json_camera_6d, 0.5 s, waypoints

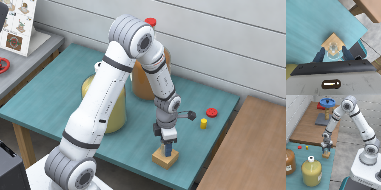R 82 186 1712, 0 75 66, 22 65 -73, 58. Camera 1353, -1 -75 -67
{"arm": {"position": [0.082, 0.186, 1.712], "rotation": [0.976, -0.148, 0.160, 0.218, 0.647, -0.730], "gripper": 0.058}}

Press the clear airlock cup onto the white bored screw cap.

{"arm": {"position": [0.082, 0.196, 1.722], "rotation": [0.976, -0.149, 0.159, 0.218, 0.648, -0.730], "gripper": 0.058}}
